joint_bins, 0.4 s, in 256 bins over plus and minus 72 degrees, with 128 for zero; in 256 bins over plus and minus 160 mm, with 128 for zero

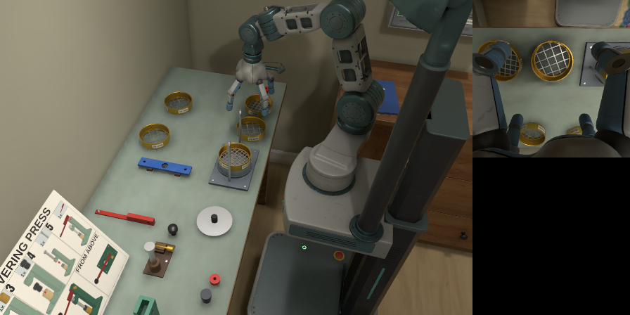R joints 106 -90 15 106 -1 59 -62, 367 -256 960, 0 1 -100, 68 73 0, 154, tips 0 -87 157, 86 0 157, 0 86 158, -87 0 158. Torso joints 586. Base. Camera 109 864 1878, 18 -66 -73, -96 -27 0

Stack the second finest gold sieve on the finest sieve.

134 144 149 111 128 124 107 245 128 128 128 128 128 128 128 128 128 128 128 128 128 128 128 128
